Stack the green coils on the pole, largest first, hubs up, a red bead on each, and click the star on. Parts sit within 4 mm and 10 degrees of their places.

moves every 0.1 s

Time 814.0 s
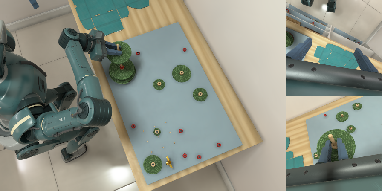C571 R473722376576564515519500402016e460676300 L385694423500600499442500581110e321670447

R500555500e511517514
R500553500e511518516
R500544500500500501500
R499533500
R499522500
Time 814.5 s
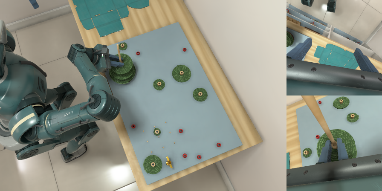C571 R474747376575564514519500402016e466685307 L385694423500600500442500581110e321670447

R500514500
R500508500
R500504499500500500518
hold
hold
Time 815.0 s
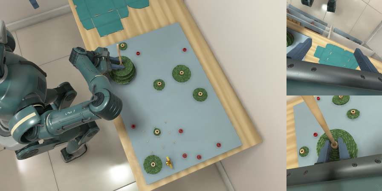C571 R474751376576564515519500402025e467687309 L385694423500600500442500581110e321670447

hold
hold
hold
R493497499
R486494499500501500500
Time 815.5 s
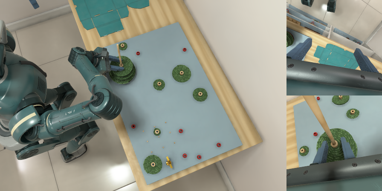C571 R472750376576564514519500402034e466687309 L385694423500600500442500581110e321670447

R482491503500503500500
R483491511500506500500
R488492524500510500500e486494538
R494493536500514500500e482498548
R503497540500516500500
